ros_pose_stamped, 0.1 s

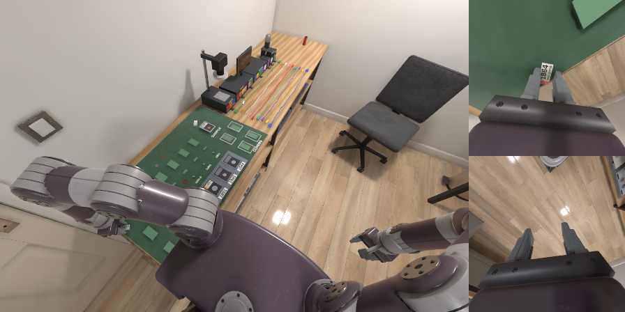R 334 -327 881, 1 0 -100, 46 89 1, 57. L -101 544 824, -1 -1 -100, -73 -68 2, 27. Base. Head 31 56. Camera 1 37 1652, 48 29 -83, 52 -85 0
right_pose: {position: {x: 0.3344, y: -0.3266, z: 0.8807}, orientation: {x: 0.236, y: 0.972, z: 0.003, w: 0.003}}
right_gripper: {position: 0.0569}
left_pose: {position: {x: -0.1006, y: 0.5444, z: 0.8244}, orientation: {x: 0.917, y: -0.399, z: -0.005, w: 0.007}}
left_gripper: {position: 0.0272}
base: {forward: 0.0000, left: 0.0000, turn_left: 0.000}
head: {pan: 0.550, tilt: 0.979}

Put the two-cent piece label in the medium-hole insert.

right_pose: {position: {x: 0.3345, y: -0.3263, z: 0.8808}, orientation: {x: 0.236, y: 0.972, z: 0.002, w: 0.003}}
left_pose: {position: {x: -0.1079, y: 0.5334, z: 0.8209}, orientation: {x: 0.963, y: -0.268, z: -0.003, w: 0.014}}
left_gripper: {position: 0.0266}
base: {forward: 0.0001, left: 0.0000, turn_left: 0.000}
